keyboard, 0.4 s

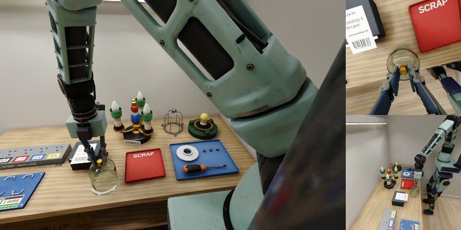R -252 433 411, 0 100 0, 99 -1 16, 21. Base. Camera 580, 1 51 86, 100 -2 0

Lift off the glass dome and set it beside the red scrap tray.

> a2 f24 s2 x21
